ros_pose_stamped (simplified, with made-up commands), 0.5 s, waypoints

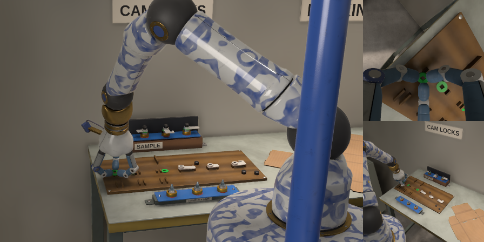R 606 128 13, 28 -12 -95, -2 -99 12, 14, tips 0 -16 132, 12 7 132, -13 8 132. Base. Camera -553 733 621, 77 -54 -33, -56 -83 3
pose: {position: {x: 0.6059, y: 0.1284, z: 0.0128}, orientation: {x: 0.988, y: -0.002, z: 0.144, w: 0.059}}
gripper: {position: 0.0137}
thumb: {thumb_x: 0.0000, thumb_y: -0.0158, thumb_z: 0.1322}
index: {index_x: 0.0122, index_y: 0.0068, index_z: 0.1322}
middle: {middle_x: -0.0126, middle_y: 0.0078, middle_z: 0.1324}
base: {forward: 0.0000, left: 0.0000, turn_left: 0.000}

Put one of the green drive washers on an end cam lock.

pose: {position: {x: 0.4800, y: 0.0806, z: 0.0383}, orientation: {x: 0.999, y: -0.038, z: -0.017, w: -0.007}}
gripper: {position: 0.0000}
thumb: {thumb_x: 0.0000, thumb_y: -0.0132, thumb_z: 0.1314}
index: {index_x: 0.0086, index_y: 0.0055, index_z: 0.1304}
middle: {middle_x: -0.0086, middle_y: 0.0038, middle_z: 0.1294}
